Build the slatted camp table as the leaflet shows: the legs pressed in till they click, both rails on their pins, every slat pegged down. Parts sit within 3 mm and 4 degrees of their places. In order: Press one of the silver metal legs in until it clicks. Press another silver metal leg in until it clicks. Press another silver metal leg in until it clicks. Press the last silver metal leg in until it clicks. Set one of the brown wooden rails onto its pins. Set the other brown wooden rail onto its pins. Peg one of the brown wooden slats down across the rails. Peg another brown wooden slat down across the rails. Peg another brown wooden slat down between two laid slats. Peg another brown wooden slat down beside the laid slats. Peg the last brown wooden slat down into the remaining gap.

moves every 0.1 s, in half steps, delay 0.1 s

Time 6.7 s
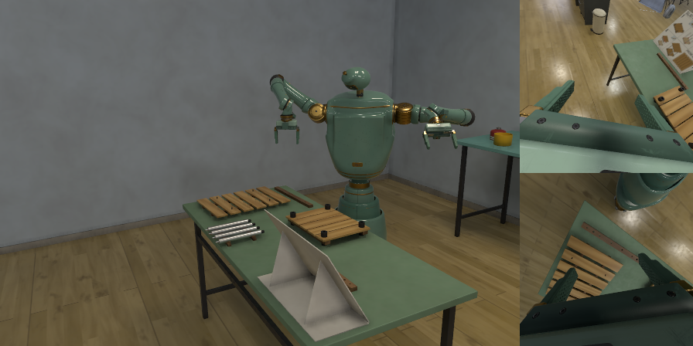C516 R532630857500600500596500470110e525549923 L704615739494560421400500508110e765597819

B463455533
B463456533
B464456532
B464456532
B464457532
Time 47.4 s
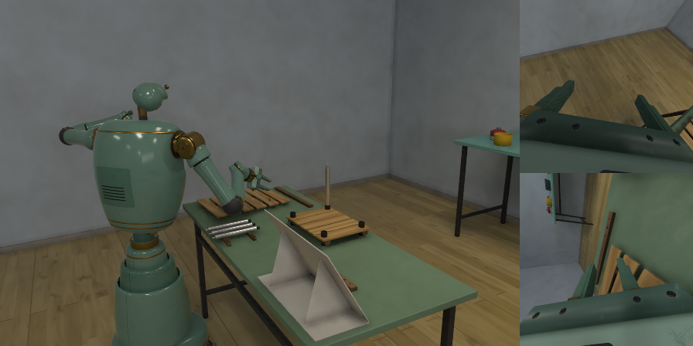C516 R505673790570555546481576437038e464660695 L324615879518560578597500477110e251597804

R440512524468468489500
R440512524469468491500
R440510524471468490500
R439512522470468488500
R437512523470468488500
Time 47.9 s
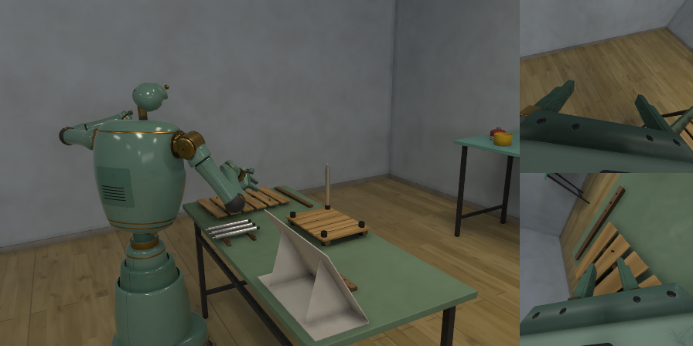C516 R489675797562562549510555417038e466660700 L324615879518560578597500477110e251597804

R437512523470468488500
R437512523470468488500
R435512524468468489500
R433512524468468489500
R431510525470468488500
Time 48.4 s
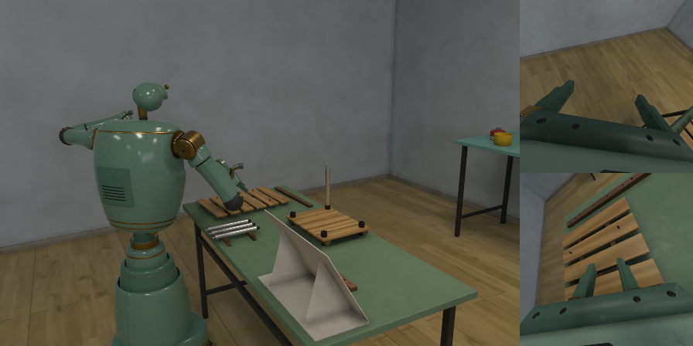C516 R473679803555570547540528412038e464661710 L324615879518560578597500477110e251597804

R428512524470466488500
R430510523473470490500
R434510523476474491500
R452506517483484494500
R476502507492492498500
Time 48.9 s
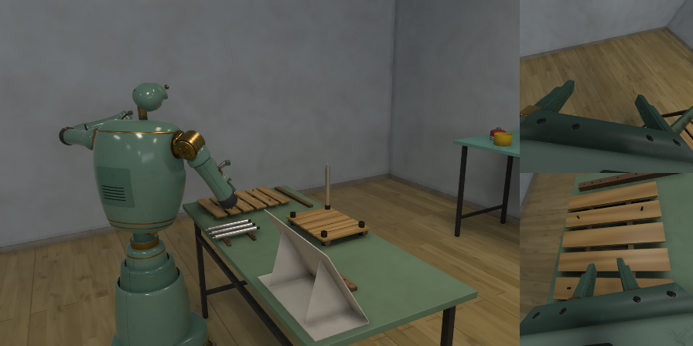C516 R455682809550576542563502423038e456663723 L324615879518560578597500478110e251597804

hold
hold
hold
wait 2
R501500497
hold
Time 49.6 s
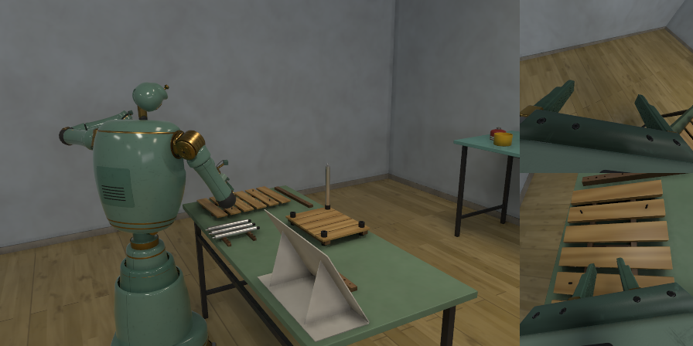C516 R453682810549576542565500424038e455663725 L324615879518560578597500477110e251597804

hold
R500500500
hold
B499500500
B492498491
B478496476
B462494460
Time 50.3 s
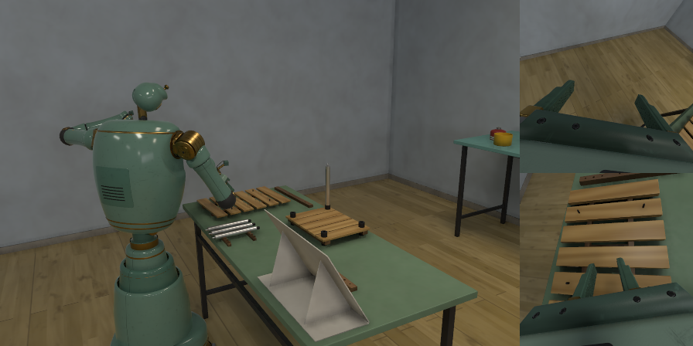C516 R455682806550577541563500422038e455663723 L326616878519561577597500476110e251597804

B451492448
B446491441
B445492440
B450493446
B461494458
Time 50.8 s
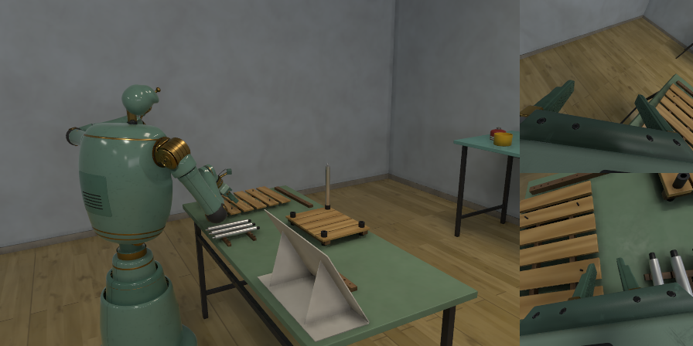C516 R462682761557576531547500412038e447663682 L350615856534560572591500458110e262597798

B477496475
hold
hold
hold
hold
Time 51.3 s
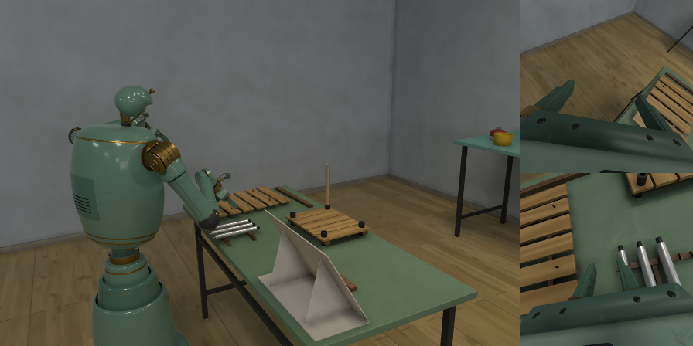C516 R463682747559576527542500409038e441663664 L357616848538561570588500452110e266597796

hold
hold
hold
hold
hold
R486508480
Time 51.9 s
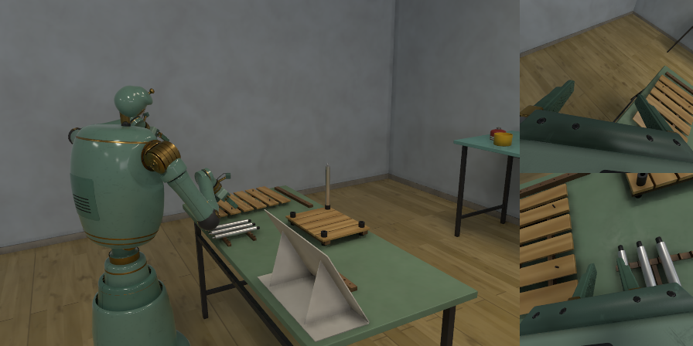C516 R463682747559576527542500409038e441663664 L357615848538560570588500452110e266597796

R472518461
R458518441501500497500
R452514435501502497500
R463522450
R481530472
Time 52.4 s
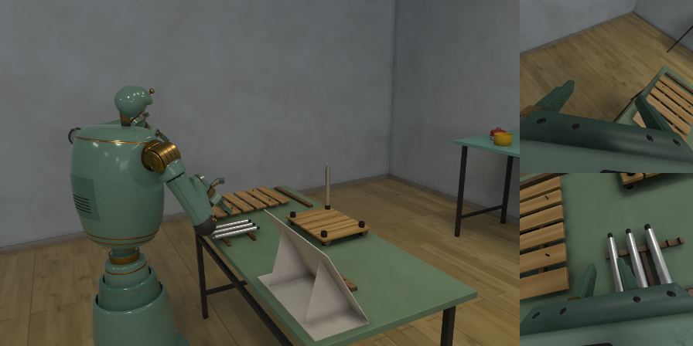C516 R455685736560576527542500409038e437666654 L357615848538560570588500452110e266597796

R496522489
R498510497
R499502498
hold
hold
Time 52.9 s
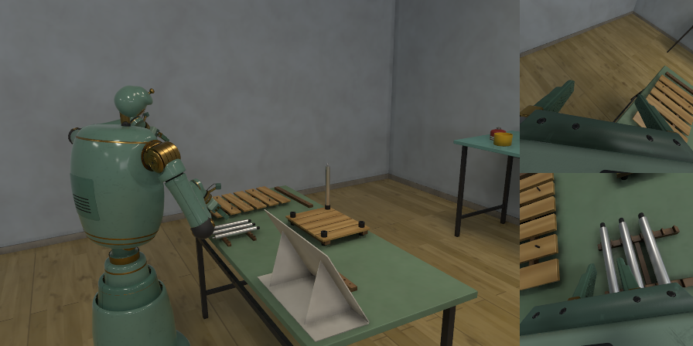C516 R453690733560575527541500409038e437666650 L356615848538560570588500452110e266597796

R513528502499502498500
R521554504496502498500
R521558504
R511546503
R503530501
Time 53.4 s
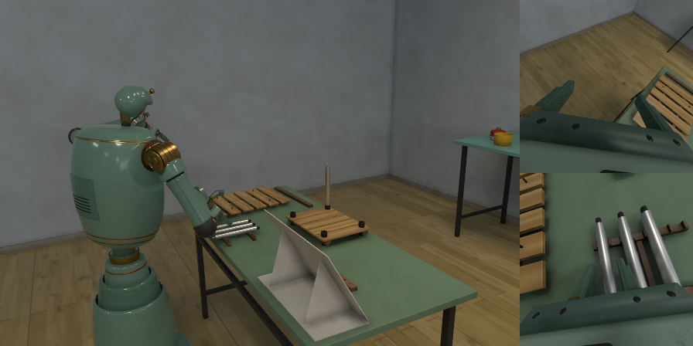C516 R456699733561575525540498408038e439665650 L357615848538560570588500452110e266597796

R500518500
R500508500
hold
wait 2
R499498498500500500473
hold
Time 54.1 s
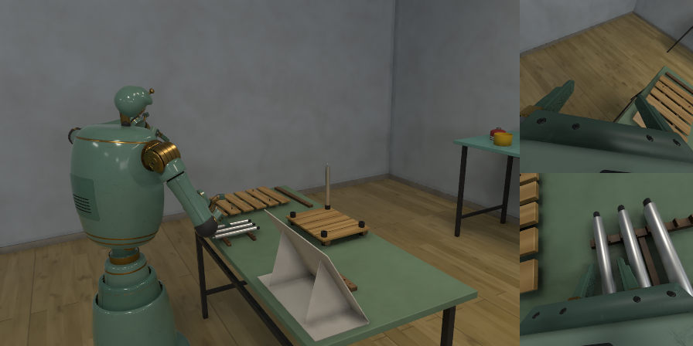C516 R456703733561575525540498409038e440664649 L357615848538560570588500452110e266597796

hold
R500500500
hold
hold
R499474498504504502500
R499450498507510508500
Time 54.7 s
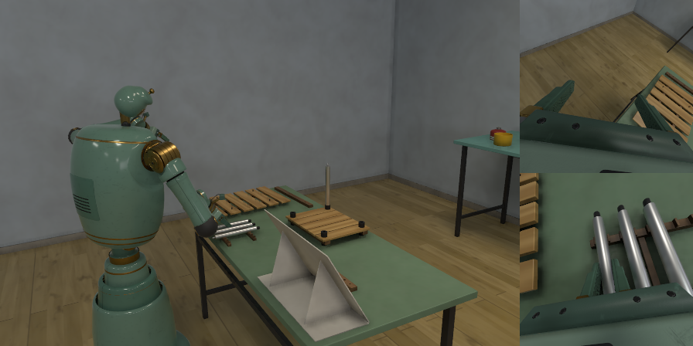C516 R456703733561575525540498408021e440664649 L357615848538560570588500452110e266597796

R507448496513518513500
R518458494517524518500
R531466489520526518500
R540470485520526518500
R551474484519528521500
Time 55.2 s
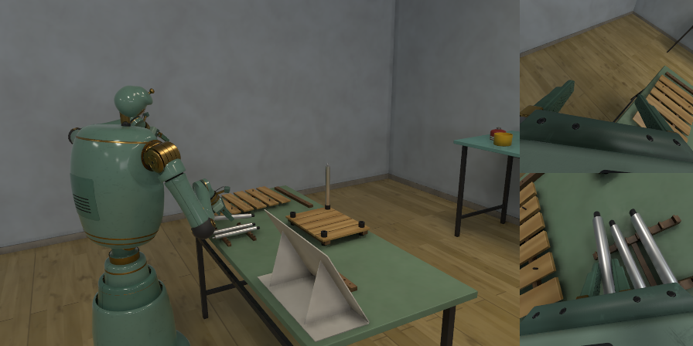C516 R461691732555580525522516404021e437666649 L357615848538560570588500452110e266597796

R554476484519528521500
R555476483521528520500
R558476484521526520500
R559478486521526520500
R560478488521526520500
